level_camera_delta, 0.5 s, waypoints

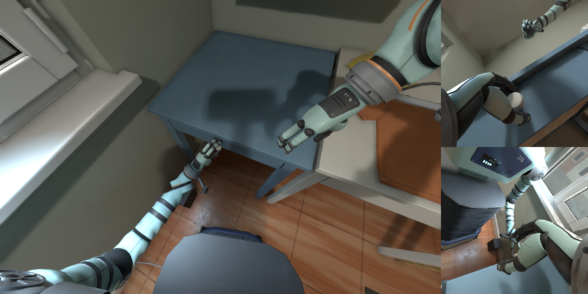R 151 268 144, 0 100 0, -96 0 -29, 57, tips 13 5 104, 18 74 105, 3 74 105. L -36 488 252, 72 12 68, -8 99 -9, 51, tips 13 -8 104, 18 -71 105, 4 -73 105. Base. Head 9 41. Camera 1150, -5 89 46, 100 6 0

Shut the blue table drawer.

R500500500t500500500i500500500m500500500 L473499467500500500502t500501500i500499500m500501500 B500500500
